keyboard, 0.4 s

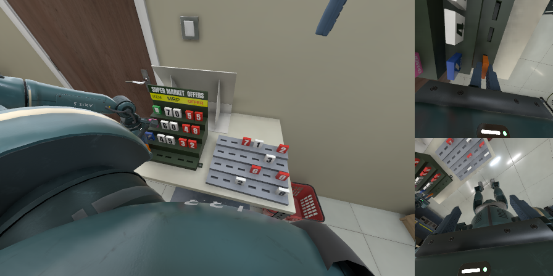R 158 17 126, 0 100 0, 80 0 -60, 110. L -285 481 400, 1 100 0, -23 0 -97, 11. Base. Head 37 47. Camera 556, 0 73 68, 100 0 0

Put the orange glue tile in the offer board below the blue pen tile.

L> f9 x11
